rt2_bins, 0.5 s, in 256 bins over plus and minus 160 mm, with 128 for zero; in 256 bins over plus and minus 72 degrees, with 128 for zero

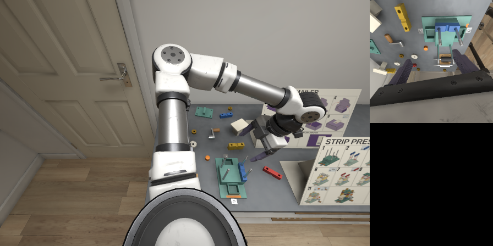R 537 -237 192, 5 35 -93, -98 -18 -12, 94. Base. Head 0 50. Camera 247 0 671, 64 0 -77, 0 -100 0

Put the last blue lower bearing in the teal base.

0 221 160 128 103 104 182 37 128 128 128 128 128
